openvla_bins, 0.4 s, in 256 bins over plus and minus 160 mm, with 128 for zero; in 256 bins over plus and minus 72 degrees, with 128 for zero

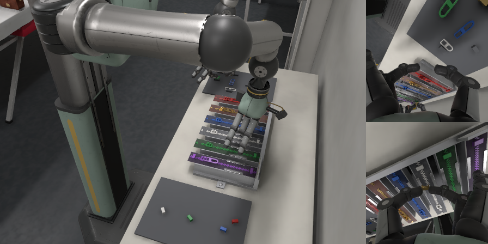R 200 33 977, -4 77 63, -60 49 -64, 10, tips 0 -17 129, 23 91 138, 0 10 131, -23 93 137. L 143 -168 1192, 1 86 51, 95 -16 25, 26, tips 0 23 129, 23 -102 129, 0 -21 131, -23 -98 133. Base. Camera 761, 0 -74 -67

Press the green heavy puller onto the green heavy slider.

166 92 170 127 112 114 0 128 128 128 128 128 128 128 128 128 128 128 128 126 97 183 117 164 160 53 128 128 128 128 128 128 128 128 128 128 128 128 128 128 128
